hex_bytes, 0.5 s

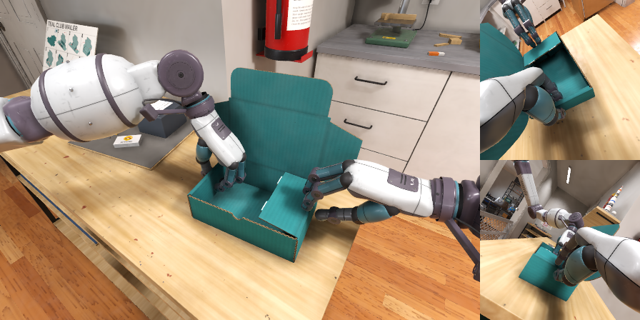R 131 358 308, -58 76 30, -67 -65 35, 12, tips 21 42 153, 30 75 155, 6 74 154. L -71 404 435, -22 97 11, -88 -25 40, 5, tips 21 -45 152, 30 -69 153, 6 -72 153. Base. Camera 441, -2 62 79, 100 3 0

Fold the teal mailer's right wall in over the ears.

800800800800800800E468008008008007F980B800800800800800800800800800FFF800800800800800800800800800800800800
